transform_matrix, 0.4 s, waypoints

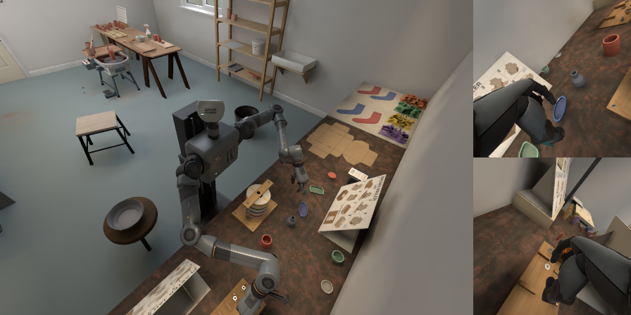R 637 -449 863, 1 1 -100, -14 -99 -1, 16, tips 17 24 108, 26 69 109, 6 44 75, -13 40 67. L 511 221 887, 1 -1 -100, -90 44 -1, 31, tips 17 -14 123, 26 -78 125, 6 -44 75, -13 -40 66. Base. Camera 630 -581 1859, -41 56 -72, 79 62 4
right matrix: 0.991 -0.135 0.012 0.637 -0.135 -0.991 0.011 -0.449 0.011 -0.012 -1.000 0.863; gripper: 0.016; thumb: 0.017 0.024 0.108; index: 0.026 0.069 0.109; middle: 0.006 0.044 0.075; ring: -0.013 0.040 0.067
left matrix: -0.443 -0.896 0.009 0.511 -0.896 0.443 -0.007 0.221 0.002 -0.011 -1.000 0.887; gripper: 0.031; thumb: 0.017 -0.014 0.123; index: 0.026 -0.078 0.125; middle: 0.006 -0.044 0.075; ring: -0.013 -0.040 0.066
base: 0.000 0.000 0.000

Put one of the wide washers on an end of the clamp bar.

right matrix: 0.818 -0.575 0.010 0.599 -0.576 -0.818 0.010 -0.502 0.002 -0.014 -1.000 0.831; thumb: 0.017 0.023 0.108
left matrix: -0.444 -0.896 0.009 0.511 -0.896 0.444 -0.007 0.221 0.003 -0.011 -1.000 0.887; thumb: 0.016 -0.013 0.123; index: 0.026 -0.079 0.125; middle: 0.006 -0.044 0.074
